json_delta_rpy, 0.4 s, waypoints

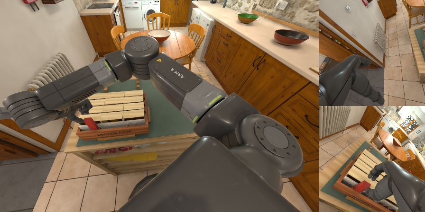R 472 44 202, 4 -3 -100, 86 -51 5, 26, tips 15 26 124, 24 67 125, 7 67 125, -10 40 65, -21 39 60. L 459 430 530, 0 -1 -100, -100 0 0, 96, tips 15 12 123, 21 -106 124, 4 -106 125, -13 -107 122, -28 -104 102. Base. Head -38 50. Camera 54 -44 605, 50 -39 -77, -61 -79 0

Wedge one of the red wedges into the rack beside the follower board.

{"right": {"position": {"x": 0.6, "y": -1.3, "z": -1.2}, "rotation": {"roll": 0.0, "pitch": -0.1, "yaw": 0.0}, "thumb": {"thumb_x": 0.1, "thumb_y": 0.1, "thumb_z": 0.0}, "index": {"index_x": 0.0, "index_y": -0.1, "index_z": 0.0}, "middle": {"middle_x": 0.0, "middle_y": -0.2, "middle_z": -0.1}, "ring": {"ring_x": 0.1, "ring_y": -0.3, "ring_z": 0.7}, "little": {"little_x": 0.2, "little_y": 0.2, "little_z": 0.0}}, "left": {"position": {"x": -0.1, "y": -0.1, "z": 0.0}}, "base": {"forward": 0.1, "left": 0.0, "turn_left": 0.0}, "head": {"pan": -0.2, "tilt": -0.1}}
